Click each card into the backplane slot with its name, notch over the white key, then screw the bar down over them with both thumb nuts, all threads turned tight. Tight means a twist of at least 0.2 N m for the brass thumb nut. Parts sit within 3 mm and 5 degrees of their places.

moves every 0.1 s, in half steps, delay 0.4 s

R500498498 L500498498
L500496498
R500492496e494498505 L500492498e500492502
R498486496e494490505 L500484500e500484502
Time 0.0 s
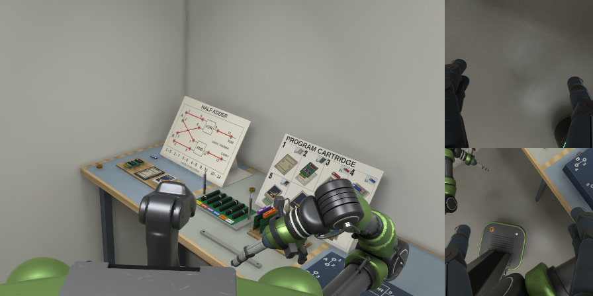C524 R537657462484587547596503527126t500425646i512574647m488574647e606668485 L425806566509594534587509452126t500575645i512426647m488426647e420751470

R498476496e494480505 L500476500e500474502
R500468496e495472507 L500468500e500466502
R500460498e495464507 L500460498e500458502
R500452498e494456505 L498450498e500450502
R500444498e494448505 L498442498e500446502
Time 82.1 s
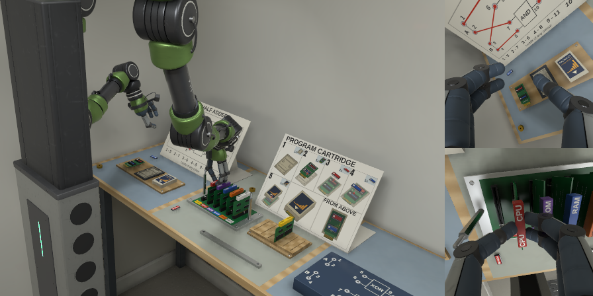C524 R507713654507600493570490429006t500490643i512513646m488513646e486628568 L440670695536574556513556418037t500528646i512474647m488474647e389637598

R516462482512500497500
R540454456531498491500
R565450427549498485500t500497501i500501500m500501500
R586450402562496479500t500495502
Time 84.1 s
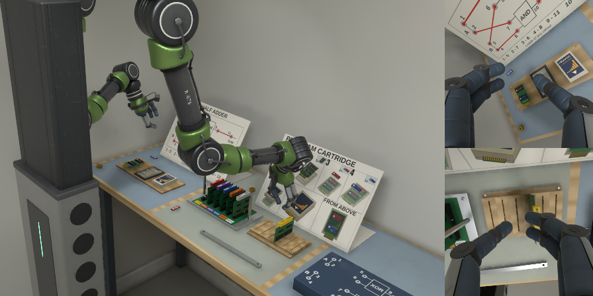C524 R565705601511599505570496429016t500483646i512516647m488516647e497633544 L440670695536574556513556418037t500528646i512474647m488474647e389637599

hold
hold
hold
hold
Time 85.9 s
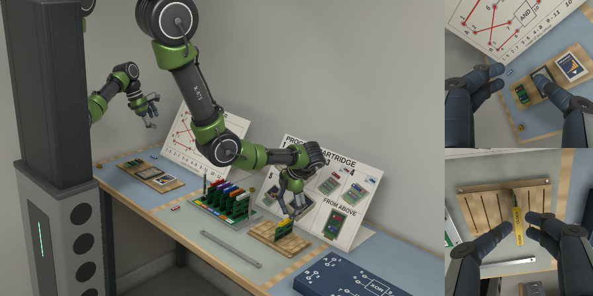C524 R569710597505600495571493430016t500483646i512516647m488516647e505629548 L440670695536574556513556418037t500528646i512474647m488474647e389637598

hold
hold
Rt500505500i500495500m500496500
Rm500495500
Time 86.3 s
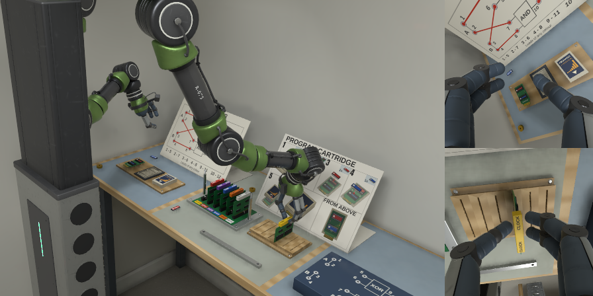C524 R569714597505600495571493430016t500483646i512516647m488516647e507629549 L440670695536574556513556418037t500528646i512474647m488474647e389637598

Rt500506500i500494500m500495500
Rt500500499i500494500m500495500
Rt500508497i500494498m500494498
R500500498t500522489i500484492m500484492
Rt500533479i500476486m500476486
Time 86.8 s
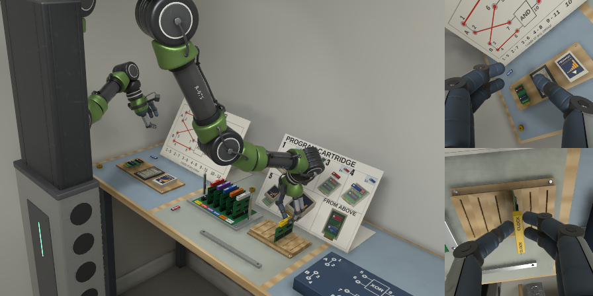C524 R569715597505600495571493430010t500486646i512513647m488513647e507629549 L440670695536574556513556418037t500528646i512474647m488474647e389637598

Rt500535476i500473484m500473485
R500496498t500534478
R500480498t500533479
R498460498502500498500
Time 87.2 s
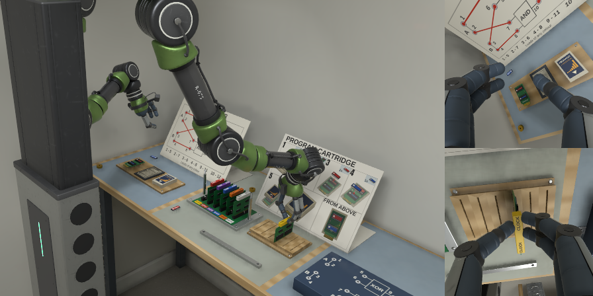C524 R569715597505600495571493430006t500488645i512511647m488511646e507629549 L440670695536574556513556418037t500528646i512474647m488474647e389637598

R496428496509500493500
R491400495521500486500
R483370494535498474500
R470356499547498465500
R438370525550498461500
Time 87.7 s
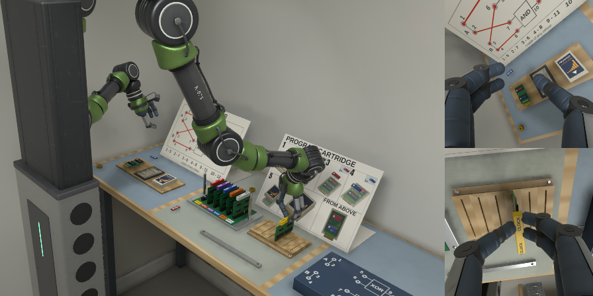C524 R569712597505600495571493430005t500489644i512511646m488511646e506629549 L440670695536574556513556418037t500528646i512474647m488474647e389637598

R407398556547498465500
R384434587534498474500
R376462605522498484500
R375482616
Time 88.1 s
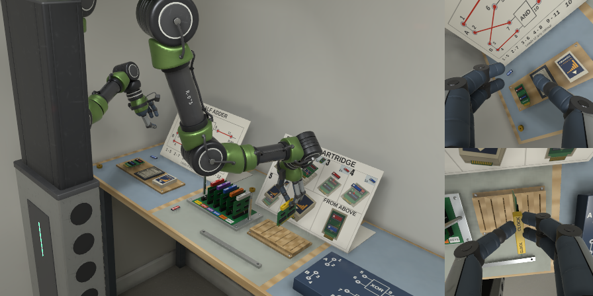C524 R568695597516598511570496429005t500489644i512511646m488511646e493634541 L440670695536574556513556418037t500528646i512474647m488474647e389637598

R376492620
R374496622
R374498622
R372500622
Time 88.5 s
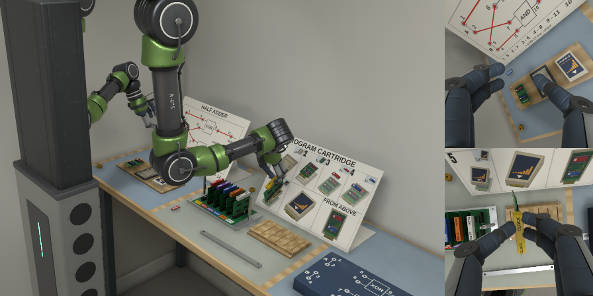C524 R552681609532590530571499429005t500489644i512511646m488511646e475637533 L440670695536574556514556418037t500528646i512474647m488474647e389637599

R374500624500500502500
R376506626496500504500
R383516627489500509500
R400548621470502519500
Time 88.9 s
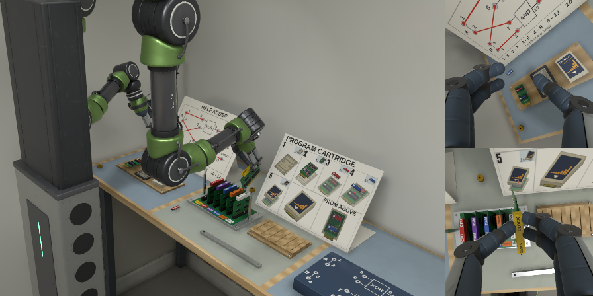C524 R533680628533589532571499429005t500489644i512511646m488511646e472637531 L440670695536575556513556418037t500528646i512474647m488474647e389637599

R421578609453504531500
R454600579445504536500
R481610548445504536500
R496598521457502527500
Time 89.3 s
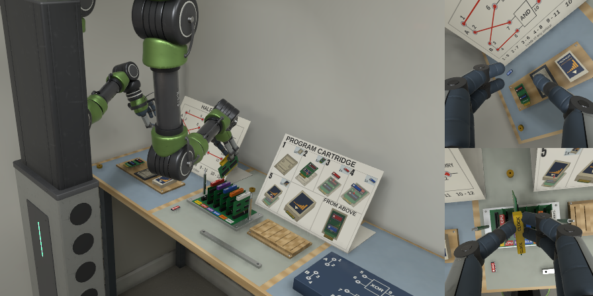C524 R514681648532590530570499429005t500489644i512511646m488511646e475637539 L440670695536574556513556418037t500528646i512474647m488474647e389637599

R500578502472502517500
R499550494
hold
R500508496500500502500
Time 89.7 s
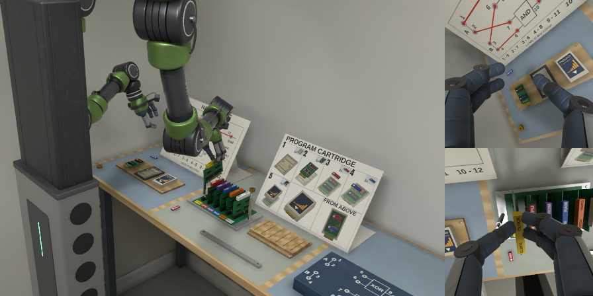C524 R504697662516599504570491429005t500489644i512511646m488511646e482630565 L440670696536575556513556418037t500528646i512474647m488474647e389637599

Rt500532480i500472484m500473485
hold
hold
hold
